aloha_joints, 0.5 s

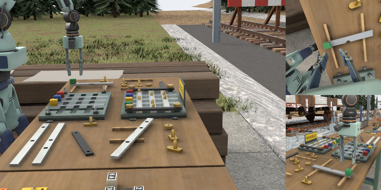R joints -26 26 2 132 -5 23 -57, 342 161 93, 0 -2 -100, 100 0 0, 48. Torso joints 439. Base. Camera 675 -1828 439, 1 97 -24, 100 -1 -2
[-0.459, 0.446, 0.035, 2.302, -0.089, 0.400, -0.996, 0.34, 0.439, 0.000, 0.000, 0.000]

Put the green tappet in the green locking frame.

[-0.538, 0.471, 0.047, 2.295, -0.076, 0.381, -0.912, 0.34, 0.439, 0.000, 0.000, 0.000]
